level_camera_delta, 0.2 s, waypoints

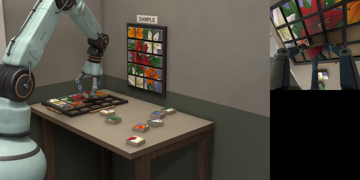R -221 473 1743, -21 98 0, 97 21 -8, 56, tips 0 -36 147, 30 18 146, -32 18 147. Base. Camera 542, 0 26 97, 100 1 0

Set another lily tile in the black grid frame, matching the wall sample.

R493508516502498502485t500507498i493496498m508495498
